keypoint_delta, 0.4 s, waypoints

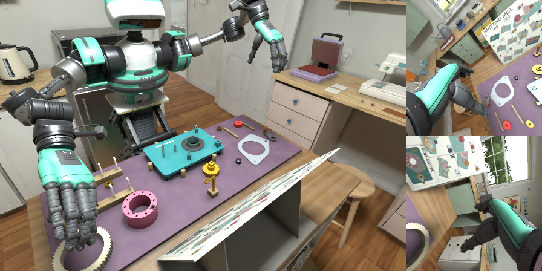R -221 352 212, -12 79 -60, 84 -25 -49, 96, tips 15 -12 123, 21 106 124, 4 106 125, -13 107 122, -28 104 102. L 216 209 744, 1 100 0, -61 0 79, 96, tips 15 12 123, 21 -106 124, 4 -106 125, -13 -107 122, -28 -104 102. Base. Camera 558, 2 57 82, 100 -4 0

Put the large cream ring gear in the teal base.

R465506479532528624504563577t500500500i500500500m500500500r500500500l500500500 L500500500500500500500500500 B500500500
